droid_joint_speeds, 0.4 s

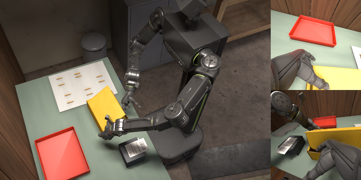R joints 18 23 -53 113 19 -55 87, 430 57 111, -9 76 -64, 97 -8 -23, 56, tips 13 -11 103, 13 80 106, 6 37 62, -8 34 56, -18 33 50. L joints 80 29 -114 68 106 -27 71, 618 81 99, -17 -74 -65, -80 -27 53, 52, tips 16 5 105, 13 -82 105, 5 -37 62, -8 -34 56, -18 -33 50. Torso joints 858. Base. Camera 868 812 1547, -30 -50 -82, -87 48 3

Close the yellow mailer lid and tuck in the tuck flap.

[-0.22, -0.14, 0.09, 0.02, -0.39, 0.04, 0.22, 0.28, 0.000, 0.000, 0.000, 0.003, 0.001, -0.001, 0.000, 0.000, 0.000, 0.000, 0.000, 0.000, 0.000, 0.000, 0.000, 0.05, 0.02, -0.16, 0.12, -0.29, 0.28, 0.26, 0.36, -0.008, -0.003, -0.002, 0.000, 0.000, 0.000, 0.000, 0.000, 0.000, 0.000, 0.000, 0.000, 0.000, 0.000, 0.000, 0.000, 0.000, 0.000, 0.000]
